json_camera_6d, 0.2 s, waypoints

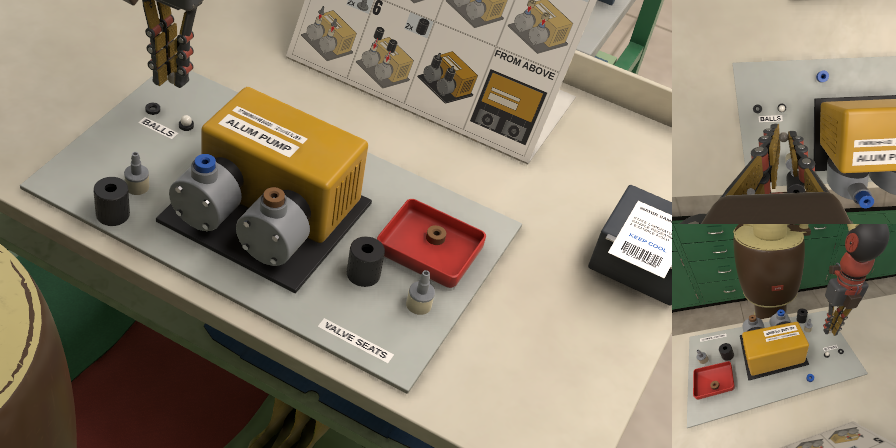R -220 -209 1496, -8 71 70, 86 41 -31, 13. Camera 1880, 9 -69 -72
{"arm": {"position": [-0.220, -0.209, 1.496], "rotation": [0.504, -0.580, 0.641, 0.860, 0.408, -0.307], "gripper": 0.013}}

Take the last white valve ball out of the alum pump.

{"arm": {"position": [-0.248, -0.220, 1.544], "rotation": [0.504, -0.586, 0.635, 0.859, 0.416, -0.299], "gripper": 0.008}}
